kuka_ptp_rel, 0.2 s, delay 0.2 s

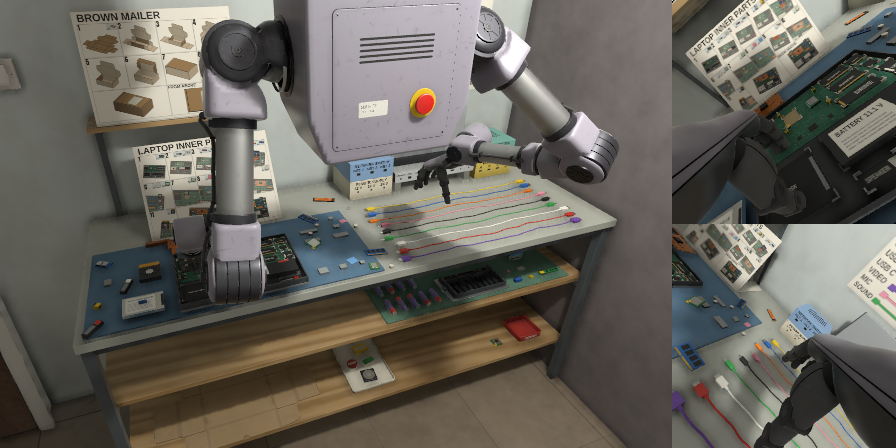R joints -37 43 125 26 -44 13, 320 -371 173, 0 0 -100, 97 25 0, 96, tips 15 -12 123, 26 105 124, 5 106 125, -16 106 122, -40 102 103. L joints -27 9 107 8 -44 2, 317 310 56, -1 -2 -100, -100 2 1, 62, tips 15 -8 124, 24 -85 125, 5 -85 125, -14 -85 122, -36 -86 109. Torso joints 628. Base. Camera -738 353 814, 80 -31 -52, -36 -93 0

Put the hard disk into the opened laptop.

R: PTP_REL {A1 -0.18, A2 0.38, A3 -0.03, A4 -0.03, A5 0.25, A6 0.31}
L: PTP_REL {A1 -1.66, A2 7.93, A3 -2.24, A4 4.51, A5 4.70, A6 3.43}
L: GRIP(80.9)
L: SET_thumb({thumb_x 0.0, thumb_y 1.9, thumb_z 0.0})
L: SET_index({index_x 0.1, index_y -2.1, index_z 0.0})
L: SET_middle({middle_x 0.0, middle_y -2.0, middle_z 0.0})
L: SET_ring({ring_x -0.1, ring_y -2.1, ring_z 0.0})
L: SET_little({little_x -0.1, little_y -1.6, little_z 0.0})
SET_base({forward 0.0, left 0.3, turn_left 0.00})
